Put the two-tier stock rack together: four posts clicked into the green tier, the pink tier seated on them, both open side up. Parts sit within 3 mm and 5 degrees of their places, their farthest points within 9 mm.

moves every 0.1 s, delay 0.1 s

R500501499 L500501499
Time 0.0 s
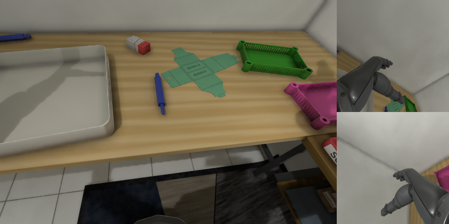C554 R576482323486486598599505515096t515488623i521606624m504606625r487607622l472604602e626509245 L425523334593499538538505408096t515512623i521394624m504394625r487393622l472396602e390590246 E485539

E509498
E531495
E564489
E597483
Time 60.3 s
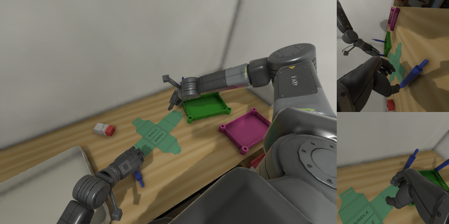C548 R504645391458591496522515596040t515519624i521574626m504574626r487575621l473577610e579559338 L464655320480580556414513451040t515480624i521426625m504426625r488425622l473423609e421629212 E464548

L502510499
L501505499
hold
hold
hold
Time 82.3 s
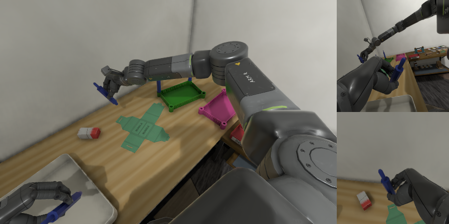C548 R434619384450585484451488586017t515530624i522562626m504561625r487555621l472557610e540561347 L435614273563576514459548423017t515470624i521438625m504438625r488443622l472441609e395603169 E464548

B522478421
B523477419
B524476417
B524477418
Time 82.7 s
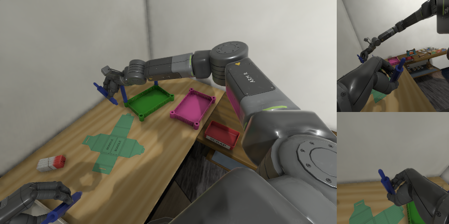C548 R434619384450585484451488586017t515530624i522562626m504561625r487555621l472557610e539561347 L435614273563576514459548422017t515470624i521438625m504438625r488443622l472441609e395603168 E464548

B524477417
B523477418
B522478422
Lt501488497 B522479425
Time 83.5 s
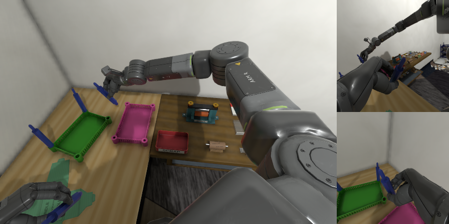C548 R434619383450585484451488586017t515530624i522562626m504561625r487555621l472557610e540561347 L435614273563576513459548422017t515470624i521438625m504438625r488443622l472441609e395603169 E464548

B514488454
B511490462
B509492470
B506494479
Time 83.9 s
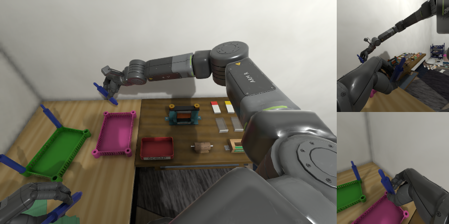C548 R434619383450585483451488586017t515530624i522562626m504561625r487555621l472557610e541561347 L435614273563576513459548422017t515470624i521438625m504438625r488443622l472441609e394603171 E464548

B504497487
hold
hold
hold
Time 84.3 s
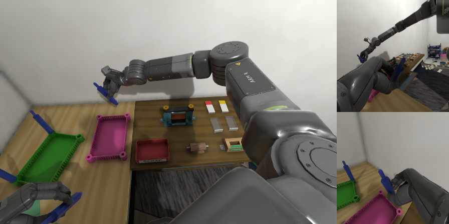C548 R434619383450585484451488586017t515530624i522562626m504561625r487555621l472557610e542561347 L435614273563576514459548422017t515470624i521438625m504438625r488443622l472441609e393603173 E464548

hold
hold
hold
E512500
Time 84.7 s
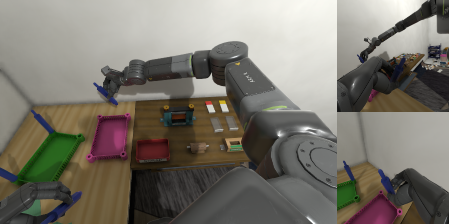C548 R434619384450585484451488586017t515530624i522562626m504561625r487555621l472557610e542561347 L435614273563576514459548422017t515470624i521438625m504438625r488443622l472441609e393603173 E464548

E538500
E572500
E603500
E621500
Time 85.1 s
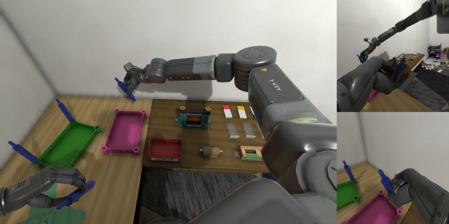C548 R463619393448585493468488594017t515530624i522562626m504561625r487555621l472557610e563561338 L444614284565576502445548431017t515470624i521438625m504438625r488443622l472441609e385603194 E475548

E621500
E604500
E572500
hold
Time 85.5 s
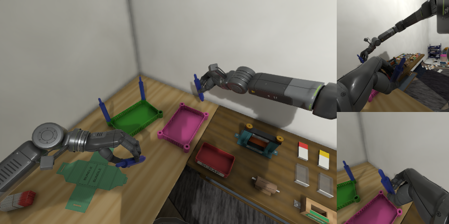C548 R545619391451585519516488598017t515530624i522562626m504561625r487555621l472557610e607561295 L476614304558576471419548465017t515470624i521438625m504438625r488443622l472441609e381603252 E503548

hold
hold
hold
hold
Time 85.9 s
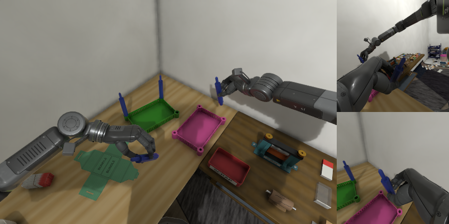C548 R559619386452585523525488596017t515530624i522562626m504561625r487555621l472557610e612561285 L483614306555576466417548473017t515470624i521438625m504438625r488443622l472441609e384603263 E508548

hold
R499501499
R494503500500500503500
R486507500500501506500
R477511501500502509500
R470515502499502512500
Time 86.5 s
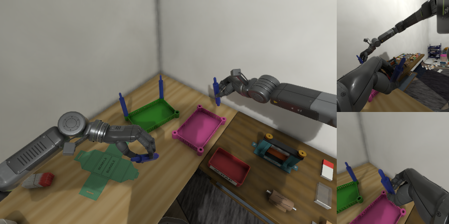C548 R555621387448582523526489596017t515530624i522562626m504561625r487555621l472557610e611563286 L483614306555576466417548473017t515470624i521438625m504438625r488443622l472441609e384603263 E508548

R464518504499502515500
R459520504500503516500
R457521505500503514500
R458520507500502512500t502514496
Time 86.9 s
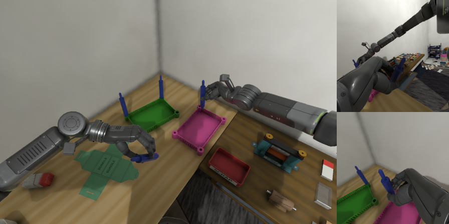C548 R540627389434571525531496595017t515530624i522562626m504561625r487555621l472557610e605573288 L483614306555576466417548473017t515470624i521438625m504438625r488443622l472441609e384603263 E508548

R459518509500502508500t502513497
R461518510500501505500
R465515510t502515496i499490497
R470513509t502513496
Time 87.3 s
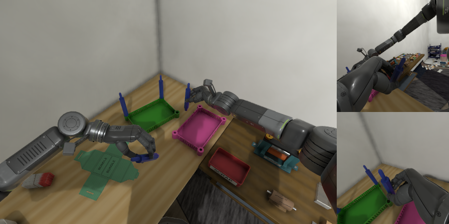C548 R522635393427563525533500595017t515530624i521562626m504561625r487555621l472557610e589586294 L483614306555576466417548473017t515470624i521438625m504438625r488443622l472441609e384603263 E508548

R477509507500501500500t502515496
R484507505t502513496
R492504503m499497499
Ri500490497
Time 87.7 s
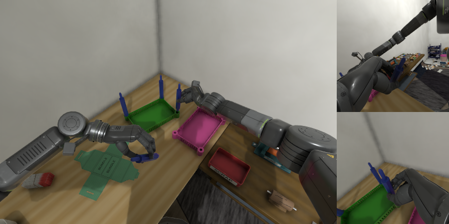C548 R515638396427563526533500594017t516530624i521562626m504561625r487555621l472557610e582588296 L483614306555576466417548473017t515470624i521438625m504438625r488443622l472441609e384603263 E508548

hold
hold
hold
hold
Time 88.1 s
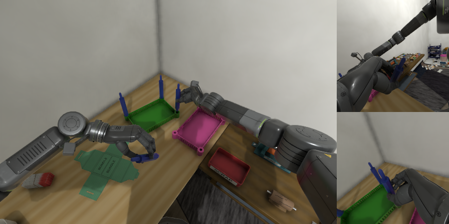C548 R514638396427563526533500594017t516530624i522562626m503561625r487555621l472557610e581588296 L483614306555576466417548473017t515470624i521438625m504438625r488443622l472441609e384603263 E508548

R501500500
hold
Rt500513496m501498499
hold
hold
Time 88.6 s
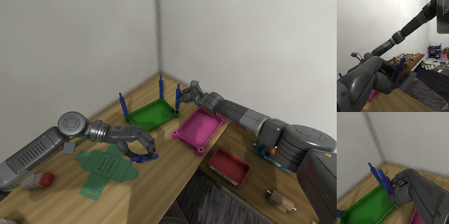C548 R514638396427564526533500594017t515530624i522562626m504562625r487555621l472557610e581588296 L483614306555576466417548473017t515470624i521438625m504438625r488443622l472441609e384603263 E508548

R501502498
R501505498
R501507498 Lt502488497
R501508498500500501500
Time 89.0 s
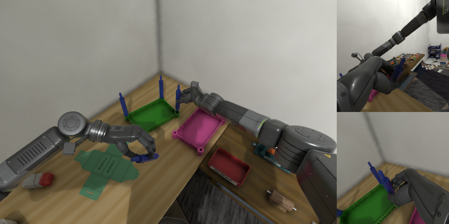C548 R514639396427563526533500594017t514530624i522562626m504562625r487555621l472557610e581588296 L483614306555576466417548473017t515470624i521438625m504438625r488443622l472441609e384603263 E508548

R501507498
R501507499t502512497m500496499
R501506499
R500506499
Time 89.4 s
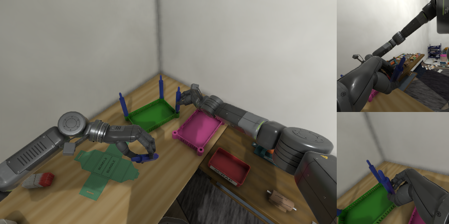C548 R514642396427563526533500594017t515530624i522562626m504562625r487555621l472557610e580589296 L483614306555576466417548473017t516470624i521438625m504438625r488443622l472441609e384603263 E508548

R500504499
R500503499
R501502499
hold
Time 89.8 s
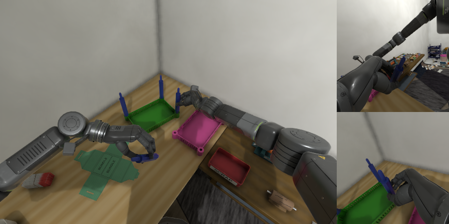C548 R514643396427563526533500594017t515529624i522562626m504561625r487555621l472557610e579590296 L483614306555576466417548473017t516470624i521438625m504438625r488443622l472441609e384603263 E508548

hold
R501502499t502516495i499489497
R501504499t504526491i498485495m500494498
R501506499t504529488i498483493m500493497
R501507500t504530489i498481493m501492497r500499500l500499500
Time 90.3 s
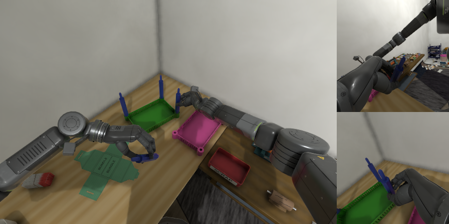C548 R514644396427563526533500594016t515531624i521562626m503561626r487555621l472557610e578590295 L483614306555576466417548473017t516470624i521438625m504438625r488443622l472441609e384603263 E508548

R501508500i499480493m501491497r500498500
R500508499t504528489
R500508499i499479492
R501509499t503530487i499478491
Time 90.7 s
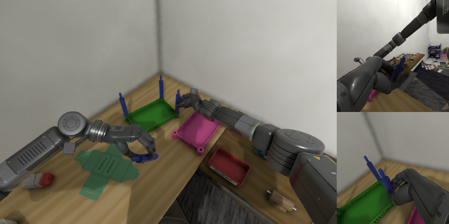C548 R514647396426563526533500594016t516532624i522563626m504562626r487554621l472556610e577591296 L483614306555576466417548473017t516470624i521438625m504438625r488443622l472441609e384603263 E508548

R501510499t503533485i498476490m500489495
R501511499t504537482i498474489m501488495
Rt504538480i498473488 Lt500488497
R502510499498500499500m501488495
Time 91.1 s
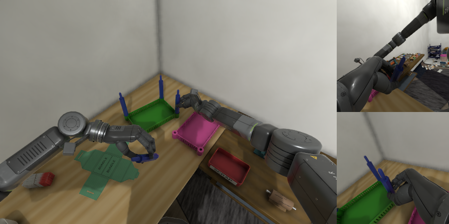C548 R514647397426562526533500594015t516532624i521562626m504561626r487554621l472556610e576591297 L483614306555576466417548473017t516470624i521438625m504438625r488443622l472441609e384603264 E508548

Rt503538481
hold
hold
R501505498t501521493i499486496m501494498
R501500498t501500500i500499500m501500500
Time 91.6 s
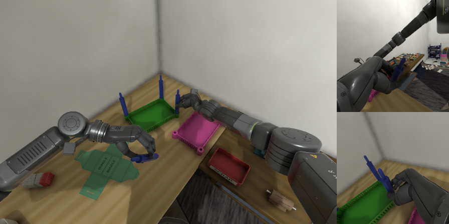C548 R514647397426562526533500594015t516532624i522562626m503561626r487554621l472556610e575590297 L483614306555576466417548473017t515470624i521438625m504438625r488443622l472441609e384603264 E508548

R501498499t500499500i500501500m500501500r500501500l500501500
R501498499t501499500i500501500m500502500r500502500l500502500
R501498499t500499500i500502500m499502500r500503500l500503500
Rt501498500i500502500m500503500r500504500l500504500
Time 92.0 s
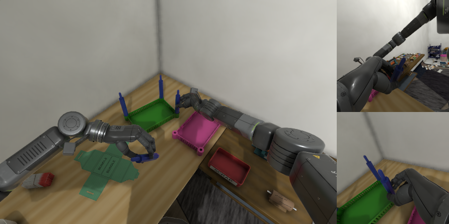C548 R514647396427563525533501594020t516529624i522565627m504563626r487555621l472557610e577590296 L483614306555576466417548473017t515470624i521438625m504438625r488443622l472441609e384603263 E508548

Rt500493500i500507499m500507500r500509500l500512500
Rt500491500i499508499m500509500r500513500l500512500
Rt499494500m500507499
Rr500510500l500508499
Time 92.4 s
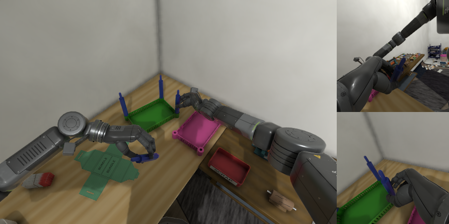C548 R514646396427563525533501594032t516523625i522570626m504570626r487563621l472567610e577590296 L483614306555576466417548473017t515470624i521438625m504438625r488443622l472441609e384603263 E508548

Ri500500499
R503499498i500499500 L499502503499498500500
R507498497 L497504509497496501500
R513496495 L494507518494493502500
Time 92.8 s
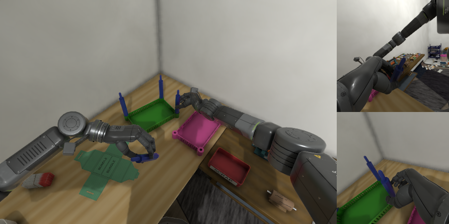C548 R515646396427563525533501594037t515520624i521573625m504573625r487573621l472575609e577590296 L483614306555576466417548472017t515470624i521438625m504438625r488443622l472441609e384603263 E508548

R518494494 L492510526492491502500
R525492494501501500500 L490513533490488502500
R531490494501502499500 L489514537489486503500
R538489493502504499500 L488515540488485503500
